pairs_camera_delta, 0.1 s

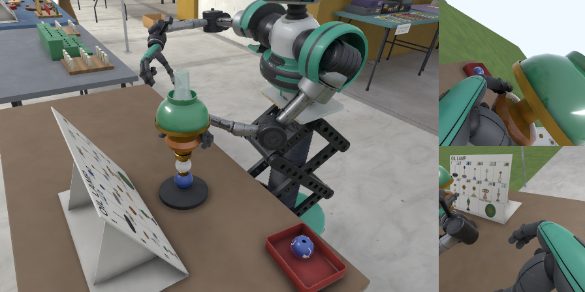R -208 -243 1116, 47 88 0, -69 37 -63, 75, tips 15 1 125, 24 92 126, 6 91 125, -10 40 66, -22 39 60. L -94 -21 814, -26 51 -82, -96 -18 19, 96, tips 15 11 123, 23 -105 124, 6 -105 125, -10 -40 66, -21 -39 60. Base. Camera 618, 5 -84 -55

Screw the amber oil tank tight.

R: position x=+0 y=+0 z=+0 grip=+1 thumb thumb_x=+0 thumb_y=+0 thumb_z=+0 index index_x=+0 index_y=+0 index_z=+0 middle middle_x=+0 middle_y=+0 middle_z=+0 ring ring_x=+0 ring_y=+0 ring_z=+0 little little_x=+0 little_y=+0 little_z=+0 | L: position x=+0 y=+0 z=+0 grip=-8 thumb thumb_x=+0 thumb_y=-9 thumb_z=+1 index index_x=+0 index_y=+8 index_z=+1 middle middle_x=+0 middle_y=+5 middle_z=+0 ring ring_x=+0 ring_y=+0 ring_z=+0 little little_x=+0 little_y=+0 little_z=+0 | base forward=+0 left=+0 turn_left=+0.0
